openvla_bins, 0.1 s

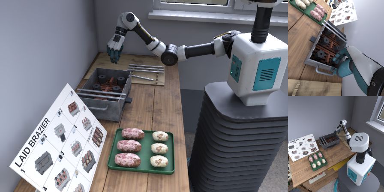R -156 -204 1285, -14 77 62, -36 54 -76, 23, tips 15 28 125, 23 66 126, 6 65 125, -10 40 66, -21 39 60. Base. Camera 1561, 3 -82 -57

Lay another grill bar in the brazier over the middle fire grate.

135 129 143 126 130 129 60 128 128 128 128 128 128 128 128 128 128 128 128 128 128 128 128 128 128
